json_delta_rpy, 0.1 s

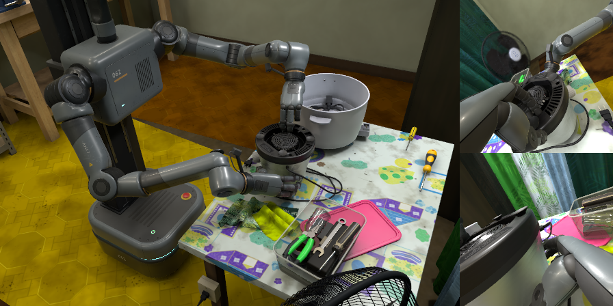R 657 21 60, -7 88 -47, 100 6 -4, 96, tips 17 -20 118, 30 112 120, 6 109 124, -18 105 121. L 624 140 169, 3 -9 -100, -37 92 -10, 25, tips 16 -27 123, 25 -69 124, 6 -70 124, -13 -41 58. Camera 1024 -787 873, -44 64 -63, 85 52 -6

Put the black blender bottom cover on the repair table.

{"left": {"position": {"x": 0.2, "y": 0.2, "z": 1.2}, "grip": 0.11}}
